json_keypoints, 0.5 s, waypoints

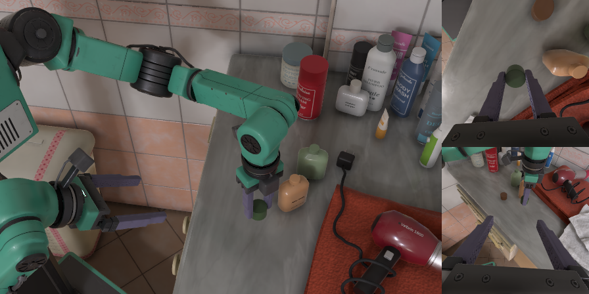R 364 139 232, 27 76 -59, 94 -34 0, 80. L 475 323 74, 0 0 -100, 38 93 0, 35. Camera 781 -168 960, -40 50 -77, 80 60 -3
{"right": {"points": [331.3, 48.0, 302.6, 317.1, 156.2, 231.9, 411.2, 122.3, 231.9]}, "left": {"points": [475.2, 323.6, 193.7, 485.5, 348.8, 73.7, 464.9, 297.8, 73.8]}}

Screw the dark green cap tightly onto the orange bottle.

{"right": {"points": [332.2, 48.2, 302.8, 317.9, 156.5, 232.3, 412.1, 122.8, 232.4]}, "left": {"points": [495.1, 397.6, 249.9, 500.5, 421.6, 129.9, 489.8, 373.5, 129.9]}}
